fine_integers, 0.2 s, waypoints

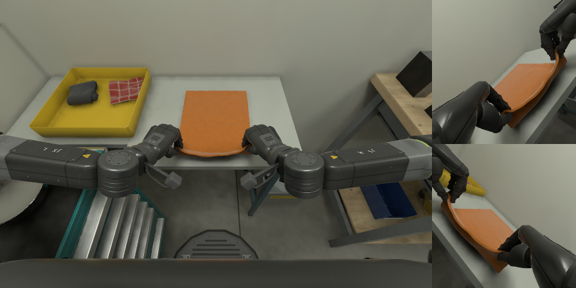R 376 -95 62, 36 13 -92, 87 31 38, 0, tips 15 42 126, 22 53 127, 4 51 126, -13 47 122, -28 49 109. L 377 114 64, 36 -13 -92, -87 32 -38, 0, tips 16 -34 124, 21 -47 125, 5 -46 125, -13 -47 122, -27 -49 109. Base. Head 0 55. Camera 71 0 529, 56 0 -83, 0 -100 0
37601,-9501,6240,16545,23581,4686,0,1514,4165,12581,2236,5330,12655,414,5072,12624,-1289,4715,12169,-2794,4868,10937,37651,11409,6364,-16474,23644,-4680,0,1606,-3406,12403,2136,-4713,12460,503,-4590,12466,-1294,-4714,12164,-2740,-4876,10933,0,0,0,11,9603

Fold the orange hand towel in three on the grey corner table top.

41330,-9694,10535,16672,23757,4379,0,1832,7497,11005,1892,3180,11747,483,4153,12105,-1290,4710,12171,-2786,4865,10937,41479,11343,10555,-16603,23821,-4379,0,1811,-6306,11204,1848,-3136,11670,515,-3844,12058,-1294,-4709,12165,-2732,-4873,10933,-12,-3,0,14,9594
